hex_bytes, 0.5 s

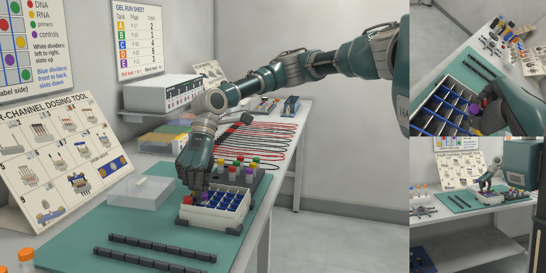R -14 367 761, 1 100 2, -36 2 -93, 13, tips 16 26 124, 16 62 126, 7 45 63, -10 43 56, -22 42 51. Camera 439, 0 28 96, 100 2 0

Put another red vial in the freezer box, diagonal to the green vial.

7FB7FE7E1800800800CB27EA7E58007F086F7F68007EF8718037DC8598057EB853
